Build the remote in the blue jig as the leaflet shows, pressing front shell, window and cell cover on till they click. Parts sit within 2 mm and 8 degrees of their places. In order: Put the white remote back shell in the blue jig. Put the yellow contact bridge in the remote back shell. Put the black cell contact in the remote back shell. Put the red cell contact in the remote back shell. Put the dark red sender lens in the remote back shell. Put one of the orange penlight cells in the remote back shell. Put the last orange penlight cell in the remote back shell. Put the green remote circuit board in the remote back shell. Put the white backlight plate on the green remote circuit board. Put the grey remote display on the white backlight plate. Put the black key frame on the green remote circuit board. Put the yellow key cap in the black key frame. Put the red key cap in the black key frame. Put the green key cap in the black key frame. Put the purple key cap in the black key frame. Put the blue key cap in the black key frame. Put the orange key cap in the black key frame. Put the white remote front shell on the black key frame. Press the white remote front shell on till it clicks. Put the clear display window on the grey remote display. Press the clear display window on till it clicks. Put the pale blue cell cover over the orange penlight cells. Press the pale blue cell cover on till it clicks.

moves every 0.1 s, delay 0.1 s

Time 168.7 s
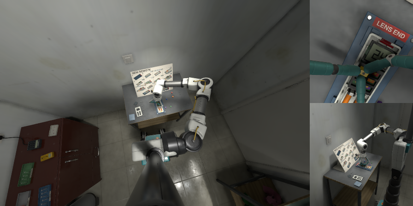C569 R507766353500600500598500518008t500492666i510505667m490505667e587656341

R499494499t500495501i502502500m498502500
R499492499t500497501
R500490499
R501488498
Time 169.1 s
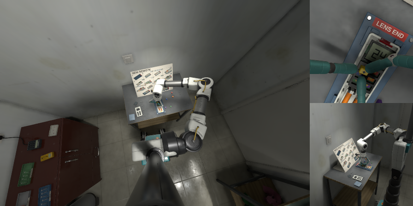C569 R507764353500600500598500518015t500486667i512507668m488507667e587656341

R502487498
R504488497
R506490497
R505493497
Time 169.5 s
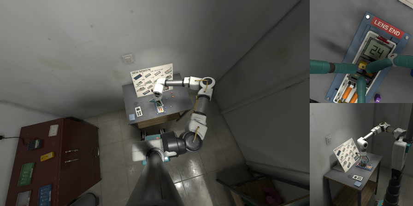C569 R508761352500600500598500518015t500486667i512507668m488507667e589654340

hold
hold
hold
R506498505500505500500t500497500i502501500m498501500
R515497512500510500500
